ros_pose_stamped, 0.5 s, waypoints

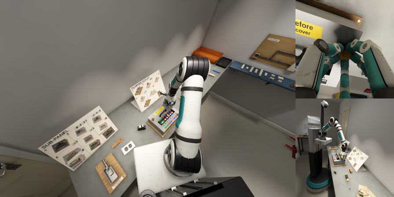R 541 -176 113, 0 0 -100, -7 -100 0, 19, tips 0 -17 146, 17 -6 146, 11 14 146, -11 14 145, -16 -5 145. Base. Camera 18 168 921, 62 -15 -77, -23 -97 0
pose: {position: {x: 0.5410, y: -0.1763, z: 0.1135}, orientation: {x: -0.999, y: 0.035, z: 0.000, w: 0.002}}
gripper: {position: 0.0194}
thumb: {thumb_x: 0.0000, thumb_y: -0.0175, thumb_z: 0.1455}
index: {index_x: 0.0167, index_y: -0.0058, index_z: 0.1458}
middle: {middle_x: 0.0114, middle_y: 0.0136, middle_z: 0.1455}
ring: {ring_x: -0.0106, ring_y: 0.0144, ring_z: 0.1454}
little: {little_x: -0.0165, little_y: -0.0050, little_z: 0.1452}
base: {forward: 0.0000, left: 0.0000, turn_left: 0.000}

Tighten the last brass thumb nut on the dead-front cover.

pose: {position: {x: 0.5413, y: -0.1770, z: 0.1155}, orientation: {x: -0.910, y: 0.415, z: 0.001, w: 0.002}}
gripper: {position: 0.0047}
thumb: {thumb_x: 0.0000, thumb_y: 0.0006, thumb_z: 0.1335}
index: {index_x: -0.0078, index_y: 0.0052, index_z: 0.1283}
middle: {middle_x: -0.0090, middle_y: -0.0042, middle_z: 0.1279}
ring: {ring_x: 0.0035, ring_y: -0.0066, ring_z: 0.1282}
little: {little_x: 0.0093, little_y: -0.0041, little_z: 0.1281}
base: {forward: -0.0001, left: 0.0000, turn_left: 0.000}
